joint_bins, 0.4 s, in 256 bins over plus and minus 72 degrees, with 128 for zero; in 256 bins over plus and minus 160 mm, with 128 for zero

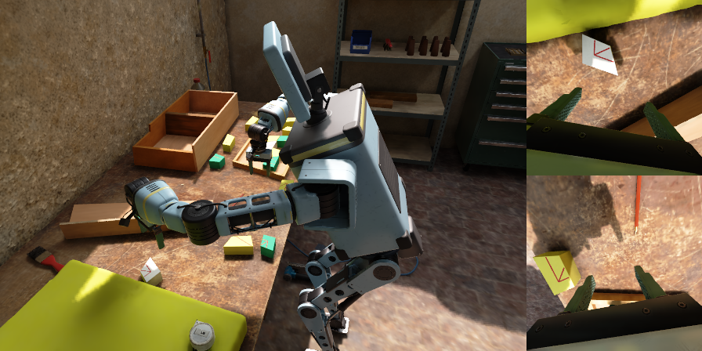R joints 121 60 -113 126 -102 72 -23, 398 -272 91, 1 0 -100, 100 0 1, 70. L joints 111 29 -88 59 85 -85 90, 650 261 130, 0 1 -100, 87 -50 0, 110. Torso joints 390. Base. Camera 5 1037 1007, 23 -79 -56, -97 -25 -3

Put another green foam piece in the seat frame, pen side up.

122 95 134 132 125 132 164 162 128 128 128 128 128 128 128 255 128 128 128 128
